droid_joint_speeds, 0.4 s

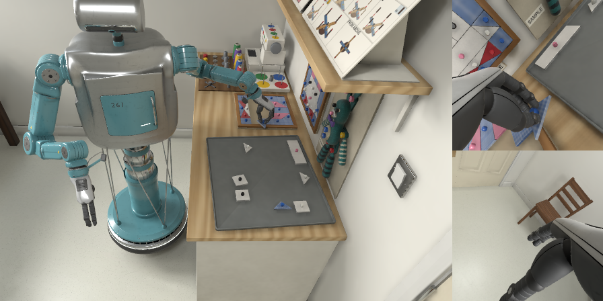R joints 12 26 -26 128 5 -88 36, 422 -185 46, 0 0 -100, 100 0 0, 96, tips 15 -12 123, 21 106 124, 4 106 125. L joints -49 14 67 126 36 -67 34, 97 612 73, 0 0 -100, -39 -92 0, 6, tips 15 -35 125, 25 -56 126, 6 -56 125. Torso joints 312. Base. Camera 1211 4 986, -69 26 -67, 30 95 6

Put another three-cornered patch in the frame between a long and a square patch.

[0.00, 0.00, 0.00, 0.00, 0.00, 0.01, 0.00, 0.00, 0.000, 0.000, 0.000, 0.000, 0.000, 0.000, 0.000, 0.000, 0.000, -0.17, -0.24, 0.40, -0.50, 0.47, 0.31, -0.53, 1.00, 0.000, 0.000, 0.000, 0.000, 0.000, 0.000, 0.000, 0.000, 0.000, 0.001, 0.000, 0.000, 0.000]
